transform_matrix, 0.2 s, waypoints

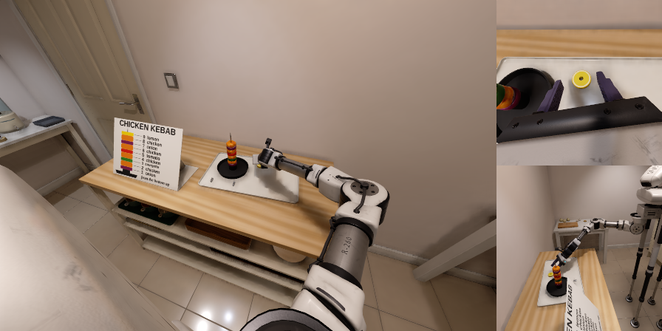R 904 341 69, 66 41 -63, 53 -85 0, 63. Base. Camera 244 43 609, 67 39 -63, 50 -86 0
matrix: 0.533 0.533 0.657 0.904 0.339 -0.846 0.412 0.341 0.775 0.003 -0.632 0.069; gripper: 0.063
base: 0.000 0.000 0.000

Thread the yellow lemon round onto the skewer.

matrix: 0.533 0.533 0.657 0.908 0.339 -0.846 0.412 0.344 0.775 0.003 -0.632 0.060
